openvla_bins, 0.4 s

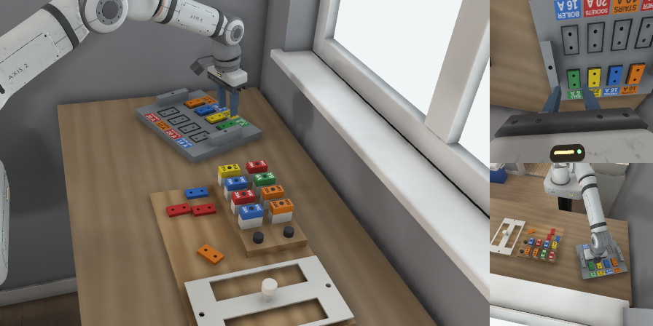R -45 -149 1407, 0 78 62, -64 -48 60, 40. Camera 776, 7 -82 -57

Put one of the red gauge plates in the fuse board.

122 146 60 123 141 142 93
